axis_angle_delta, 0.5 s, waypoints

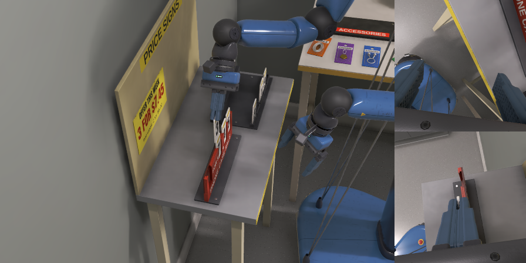R 539 170 233, 13 59 -80, 98 -22 0, 2. L 322 225 130, 38 -2 -93, 60 -76 26, 94. Base. Camera 466 1259 1246, 8 -71 -70, -100 -7 -5

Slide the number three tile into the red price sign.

right position: 2.1 8.7 -2.1; rotation: 0.36 -0.80 -0.47 0.3; gripper: 0.0
left position: 0.0 0.0 0.0
base: 0.0 0.0 0.0
